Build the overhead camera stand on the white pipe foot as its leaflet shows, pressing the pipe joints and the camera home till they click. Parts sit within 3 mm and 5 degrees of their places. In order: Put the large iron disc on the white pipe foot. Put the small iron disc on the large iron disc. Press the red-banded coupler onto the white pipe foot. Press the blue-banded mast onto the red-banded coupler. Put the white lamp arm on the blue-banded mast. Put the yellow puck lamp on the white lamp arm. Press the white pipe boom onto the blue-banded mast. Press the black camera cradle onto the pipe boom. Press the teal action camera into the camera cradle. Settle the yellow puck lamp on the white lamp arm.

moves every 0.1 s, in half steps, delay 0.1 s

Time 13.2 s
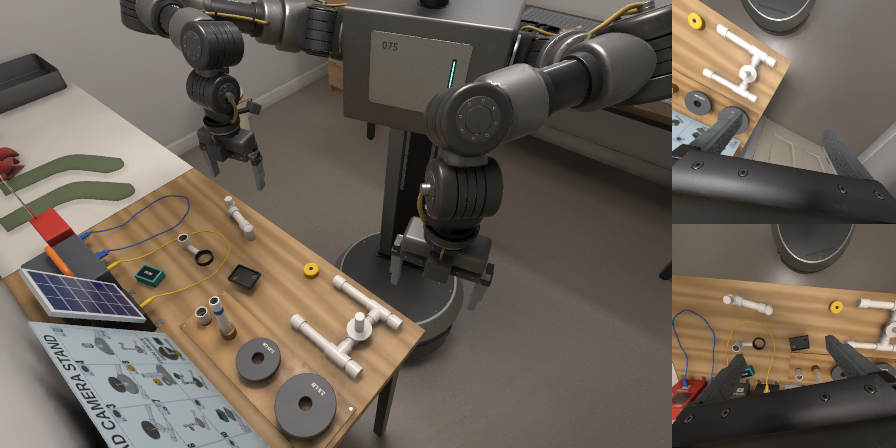C547 R441644418500600500591500459110e404567465 L534633337500600500591500460110e589552364

hold
B505500500
B518500500
B533500500
B545500500
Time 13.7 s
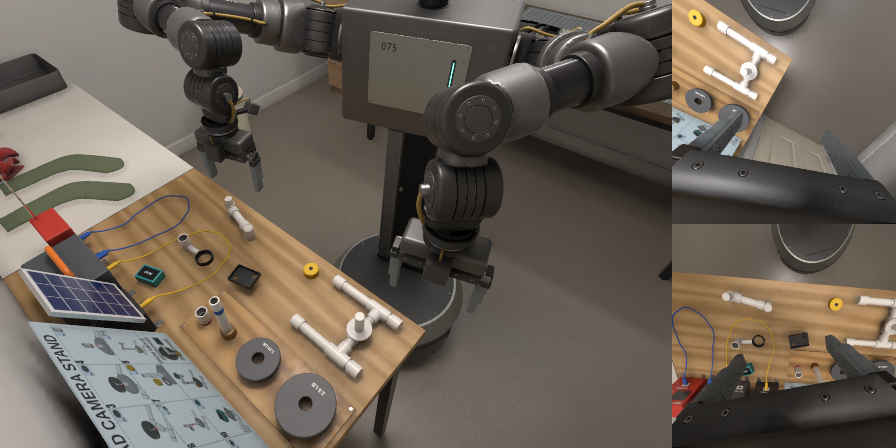C547 R439643413500600499591500459110e401567458 L532632331500600499591500460110e586552357

B552500500
B551500500
B542500500
B527500500
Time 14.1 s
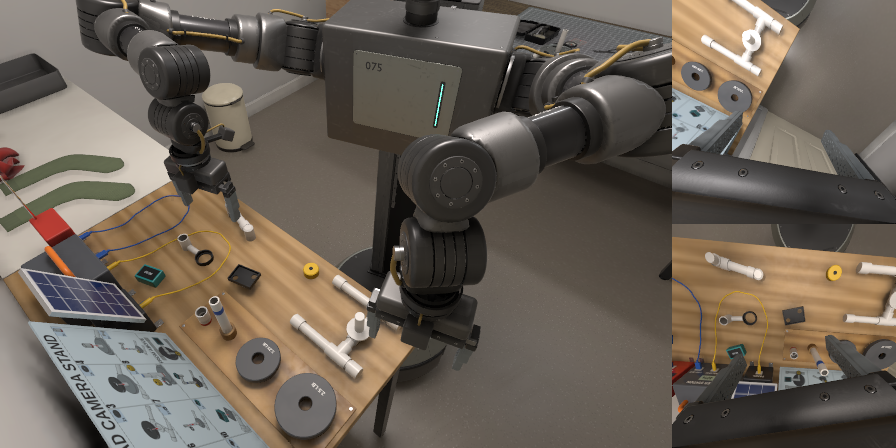C547 R430645392500600501591500459110e393567439 L523634310500600501591500460110e578552338

B511500500
hold
hold
hold
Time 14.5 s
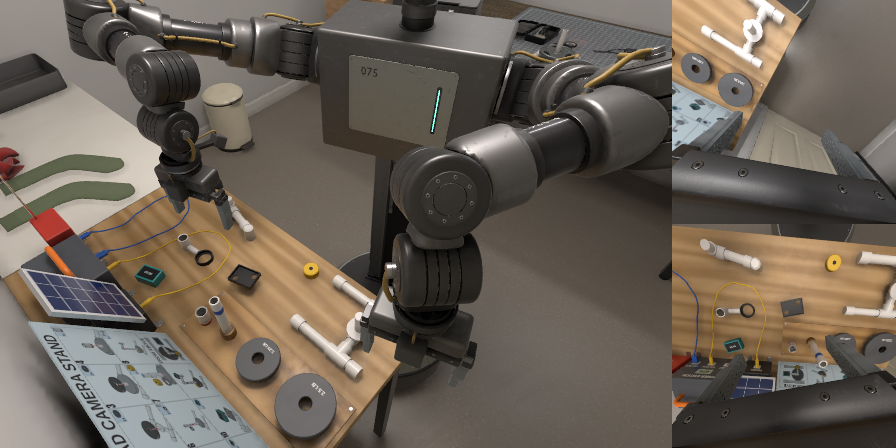C547 R429644391500600500591500459110e392567437 L522632309500600500591500460110e577552336

hold
hold
hold
hold
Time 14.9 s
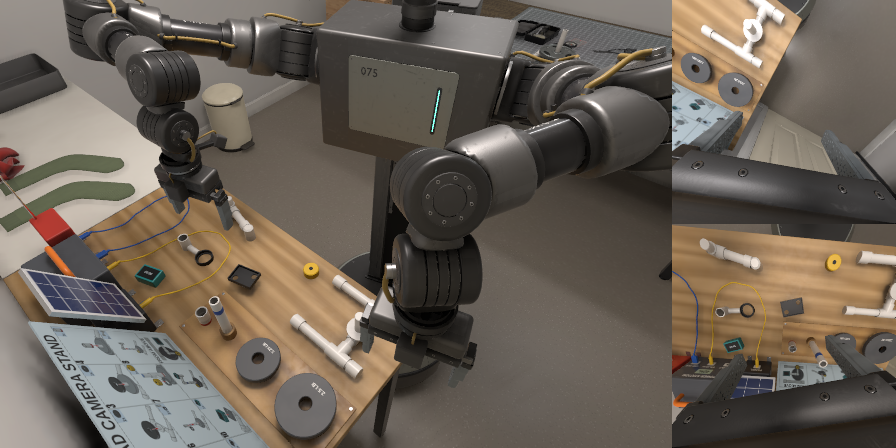C547 R429644390500600500591500459110e392567437 L522633308500600500591500460110e577552336

R505502495498496500460 L500504502498506500460
R509508483498492502460e509490485 L494512499498512502460
R517516467496484501460e522478472 L487526495498524502460
R528522452493476503500e530470459 L481538492495536503460
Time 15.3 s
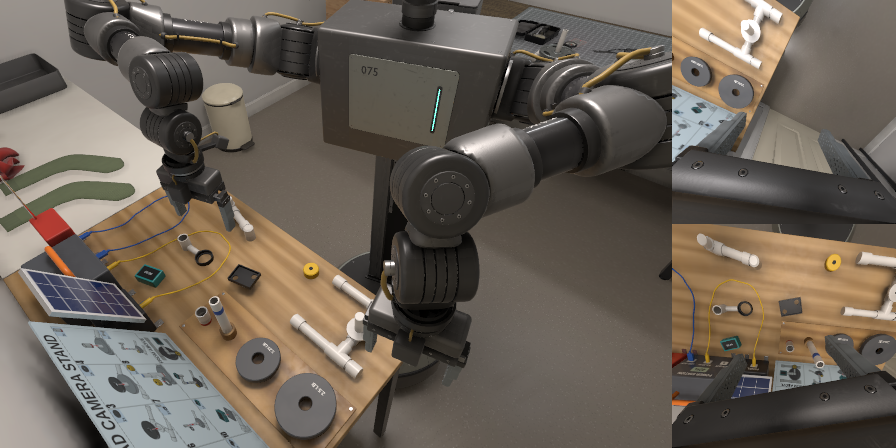C547 R431646387500600499594500465094e394565434 L521635308499600499588500452086e576553335

R539530436491466502466e539472444 L473552493493552507500
R545538423487458502500e541492435 L467560494490562508500
R552542410485452501500e540512428 L463568493490570510500
R555546405485450501500e534536427 L459572492491574513500
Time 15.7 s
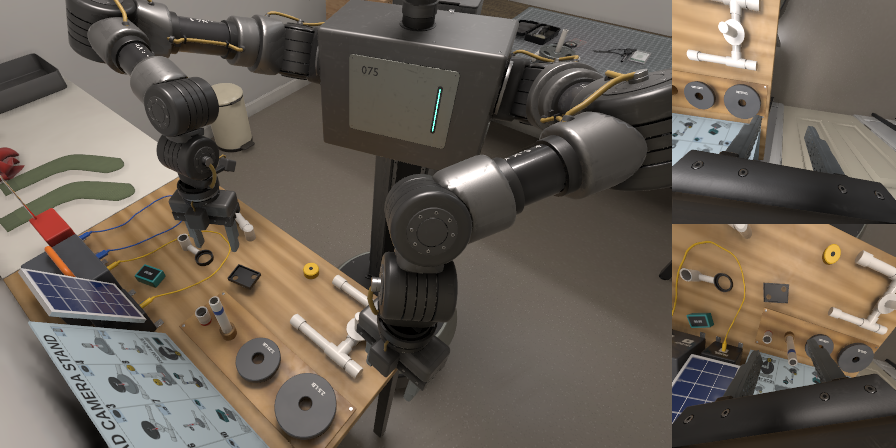C547 R439653372499600491600500492060e402563421 L514647307493600495560500420060e574559333

R557546403484450499500 L459572492493576513500
R557548405484450497500 L459574492495576513500
R557550407484448497500 L458572496497576516500
R556554409485448495500 L460574498499576516500
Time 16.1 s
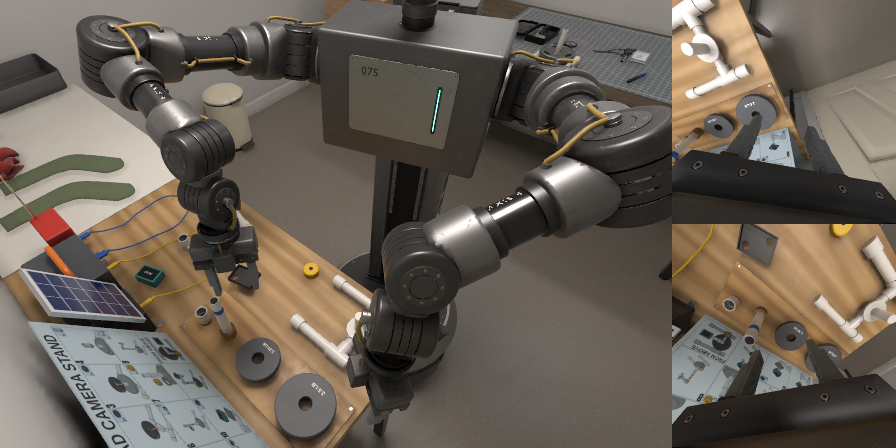C547 R451663353505598482596500528060e409572407 L506662305482598498510500401060e572569330

R555560415485448493500 L460572498501576516500
R552566420485450493500e535556456 L460574498501574515500e469574492
R546572430487454493500 L464572499504568513500e460582498
R540572439489458492500 L469570500504562511500e455582503
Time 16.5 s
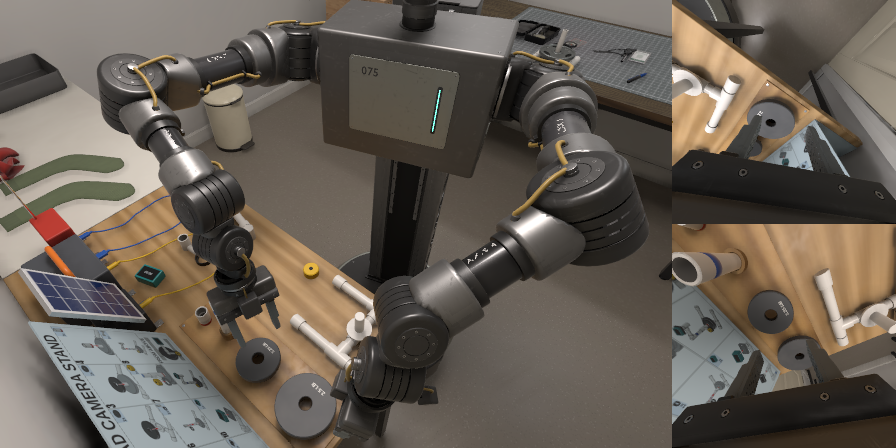C547 R461676336517596478581500559060e417583397 L498677305474596512459501409060e565583329

R531566453491466492500 L476558499504552509500e449568511
R523554468493474495500 L482548501503538507500e456556516
R516538483494484497500 L487532502501522504500e471540513
R508524491496492497500 L495522503500512502500
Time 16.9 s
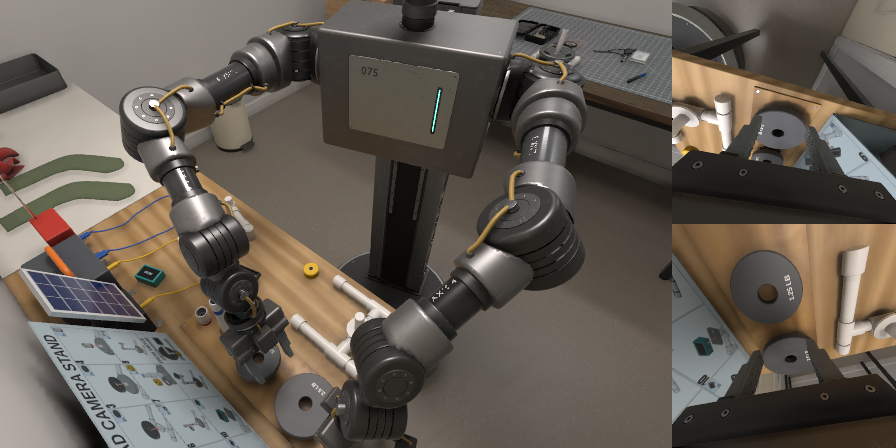C547 R467688329525594478567500574060e422593392 L494688305474594522435500424060e556595331

R503510496 L500510500
R502504500
L500500500
hold
hold
